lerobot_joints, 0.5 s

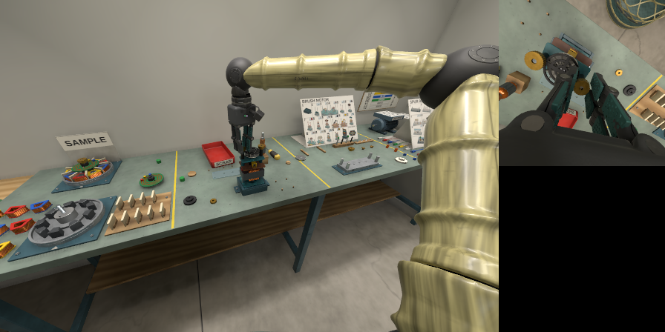R joints 135 40 64 104 123 87 37, 675 -148 206, 0 0 -100, -32 95 0, 23. Torso joints 428. Base. Head -15 33. Camera 136 -24 477, 81 -22 -54, -27 -96 0
{"j1.pos": 134.6, "j2.pos": 39.6, "j3.pos": 63.9, "j4.pos": 104.2, "j5.pos": 123.3, "j6.pos": 87.5, "j7.pos": 37.4, "grip.pos": 21, "t1.pos": 428.1, "forward.pos": 0.0, "left.pos": 0.0, "turn_left.pos": 0.0, "pan.pos": -15.5, "tilt.pos": 33.0}

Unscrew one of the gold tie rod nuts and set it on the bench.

{"j1.pos": 127.5, "j2.pos": 41.6, "j3.pos": 73.3, "j4.pos": 104.2, "j5.pos": 118.8, "j6.pos": 92.4, "j7.pos": -19.4, "grip.pos": 0, "t1.pos": 428.8, "forward.pos": 0.2, "left.pos": 0.0, "turn_left.pos": 0.0, "pan.pos": -15.6, "tilt.pos": 33.0}
